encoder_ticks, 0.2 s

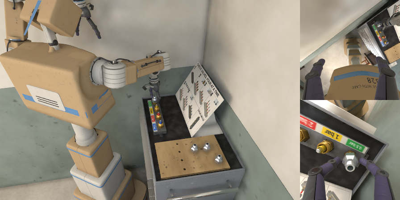R joints 78 23 -105 67 -68 -3 79, 441 -256 62, 0 0 -100, 57 82 0, 48, tips 0 -32 146, 0 32 147. L joints 167 -5 -127 87 -44 79 -80, 296 60 535, 0 0 -100, 0 -100 0, 126, tips 0 75 146, 0 -74 147. Torso joints 755. Base. Camera -552 -729 941, 69 36 -63, 42 -91 -6
2939,2311,856,2810,1275,2019,2952,48,0,-32,146,0,32,147,3946,1995,607,3034,1552,2942,1139,126,0,75,146,0,-74,147,755,0,0,2048

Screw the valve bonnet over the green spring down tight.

2968,2302,790,2823,1313,2058,2650,48,0,-32,146,0,32,147,3946,1995,608,3035,1552,2941,1139,126,0,75,146,0,-74,147,755,0,0,2048
